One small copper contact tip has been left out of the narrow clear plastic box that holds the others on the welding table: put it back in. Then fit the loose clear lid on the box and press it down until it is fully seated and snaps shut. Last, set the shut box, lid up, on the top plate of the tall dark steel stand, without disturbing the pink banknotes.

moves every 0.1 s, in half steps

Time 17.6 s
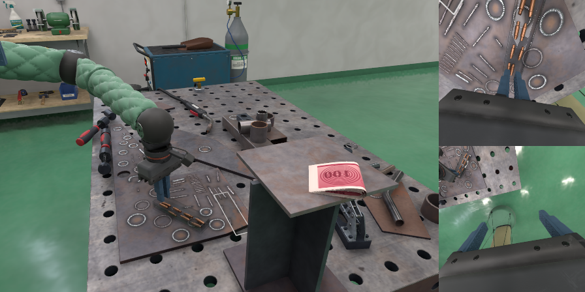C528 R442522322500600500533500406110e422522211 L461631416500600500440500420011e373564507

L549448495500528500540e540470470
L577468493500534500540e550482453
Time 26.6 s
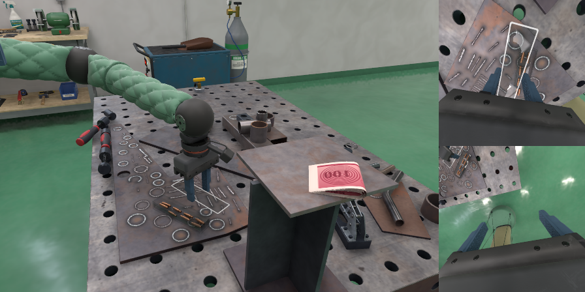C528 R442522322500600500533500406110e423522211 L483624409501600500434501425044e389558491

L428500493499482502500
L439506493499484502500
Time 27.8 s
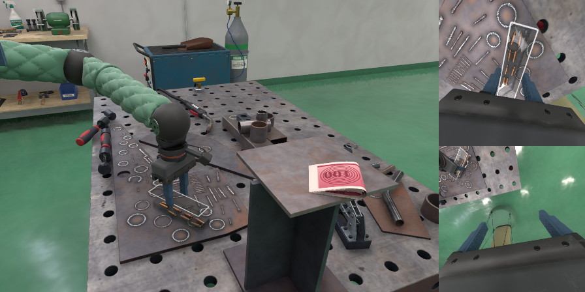C528 R442522322500600500533500406110e423522211 L471626407500600500442500418044e383562498

hold
hold
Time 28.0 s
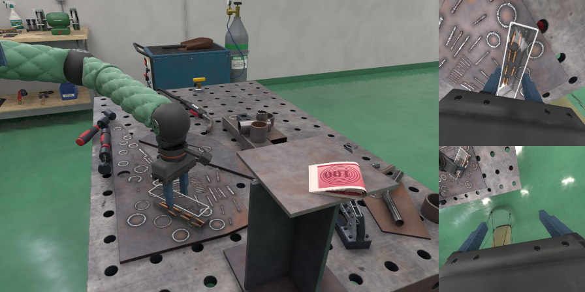C528 R442522322500600500533500406110e423522211 L471626407500600500442500418044e383562498

L502512501
L503528502
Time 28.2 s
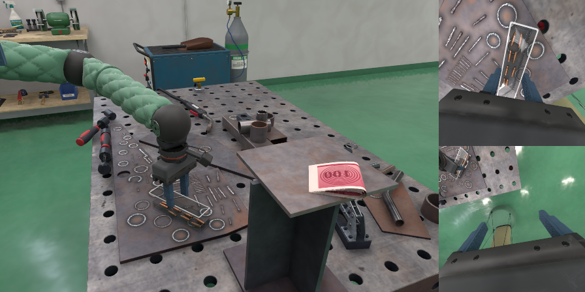C528 R442522321500600500533500406110e423522211 L472628407500600500443500418044e383562497

L502532501
L500524500
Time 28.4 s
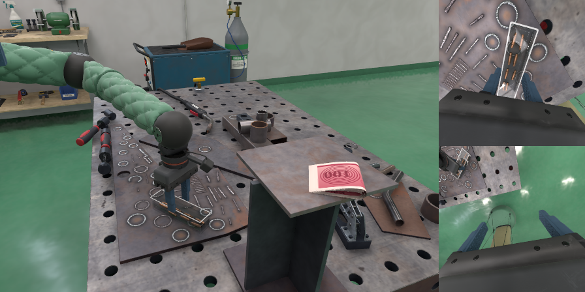C528 R442522322500600500533500406110e423522211 L472632407500600500442500418044e383564497

L499514502
L499506502
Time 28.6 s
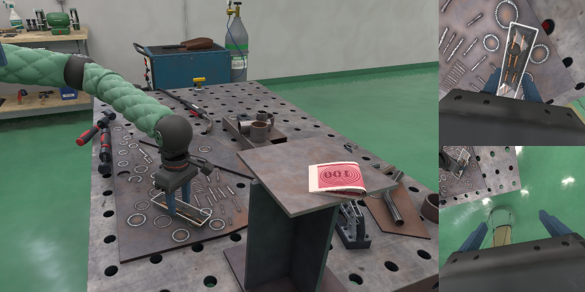C528 R442522322500600500533500406110e423522211 L472634407500600500442500418044e383565496

L497504501
L497506501
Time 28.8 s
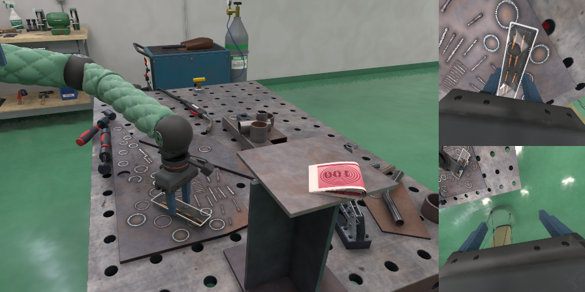C528 R442522322500600500533500406110e423522211 L472634407500600500442500418044e383565496

L497510501e505504491
L497512501
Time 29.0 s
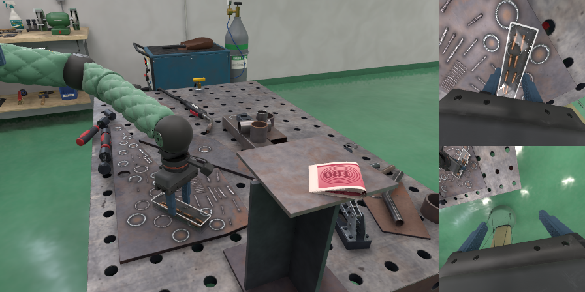C528 R442522321500600500533500406110e423522211 L472634407500600500442500418044e383565496

hold
hold
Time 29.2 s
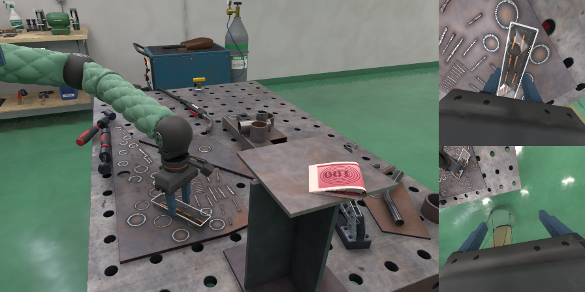C528 R442522321500600500533500406110e423522211 L472634407500600500442500418044e383565496

hold
L496490502500498500500
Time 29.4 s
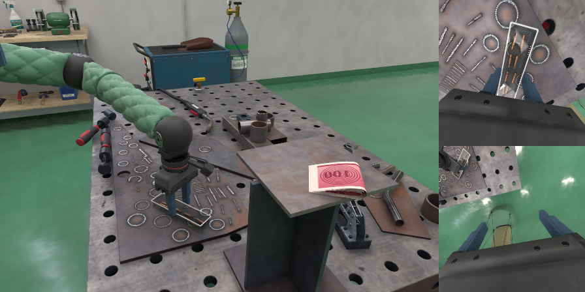C528 R442522321500600500533500406110e423522211 L472634407500600500443500418044e383565496

L497468501500494500500
L503438499500488500500
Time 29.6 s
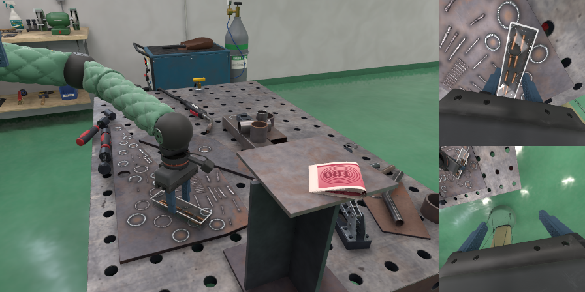C528 R442523322500600500533500406110e423522211 L473630407500600500445500416044e383564497

L510416499500484500500
L524406495500480500500e528462479
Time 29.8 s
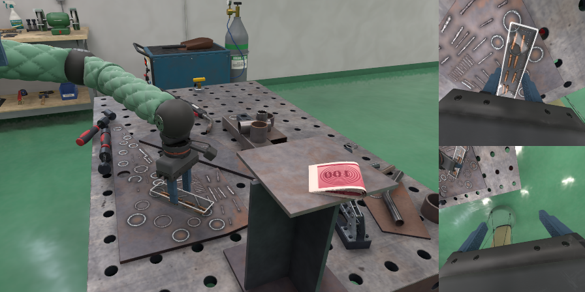C528 R442522322500600500533500406110e423522211 L474622407500600500450500413044e384561497

L539402492500476500500e536456470
L550404489500476500500e542456459
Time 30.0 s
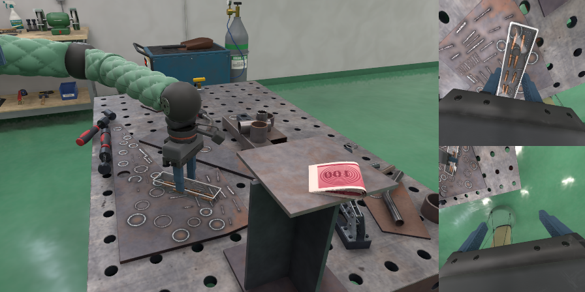C528 R442522321500600500533500406110e422522211 L479611406500600500459500409044e387556495

L553408488501476498500
L552410490501476498500
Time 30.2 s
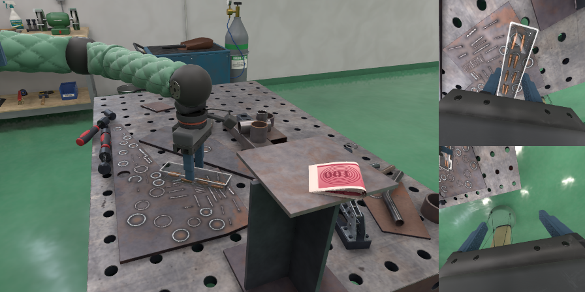C528 R442522321500600500533500406110e423522211 L485602405500600500467500406044e391551491

L552408490498476499500
L552406490500476500500
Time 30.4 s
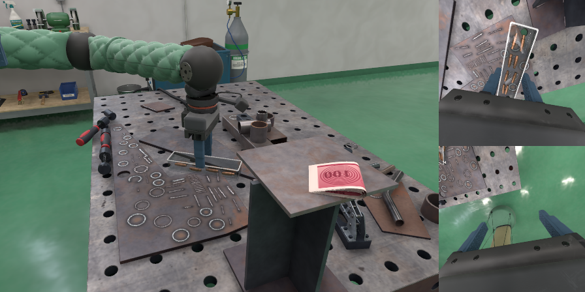C528 R442522322500600500533500406110e423522211 L491593404500600500476499403044e394546487

L550408489501476498500e542454443
L553408488501476498500e537452443
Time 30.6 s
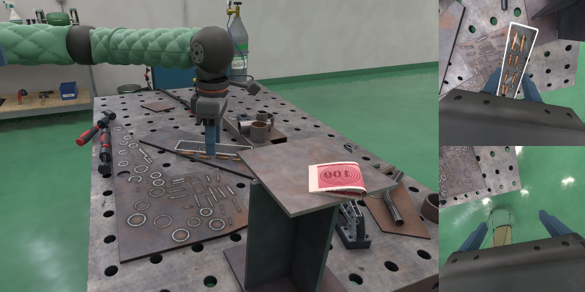C528 R442522322500600500533500406110e423522211 L497583402500600500484500401044e397541483

L553408488500476500500e539454435
L554412482500474500500e539454428
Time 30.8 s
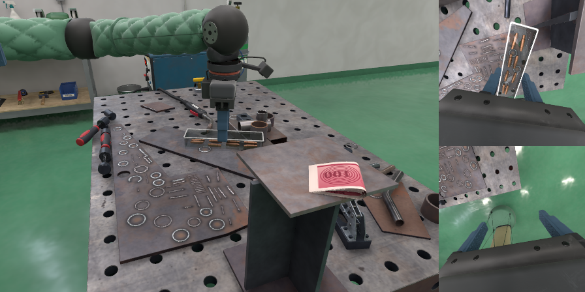C528 R442522321500600500533500406110e423522211 L503574401499600500493500400044e401536478

L559410478499474497500e541448420
L560418472499474497500
